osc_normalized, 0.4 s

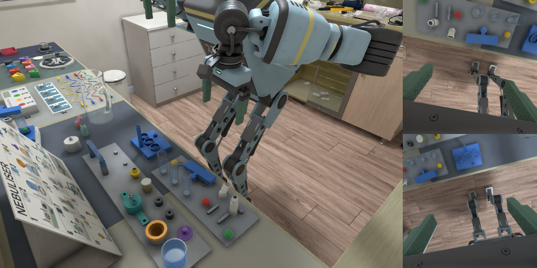R 427 64 435, 0 0 -100, 0 -100 0, 110. L 437 350 276, -3 -8 -100, 1 -100 8, 110. Base. Camera 835 755 613, -51 -62 -60, -78 63 0

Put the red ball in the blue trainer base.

[0.000, 0.000, 0.000, 0.000, 0.000, 0.000, -1.00, 0.022, 0.020, 0.010, 0.107, -0.020, -0.011, -1.00, 0.000, 0.000, 0.000]
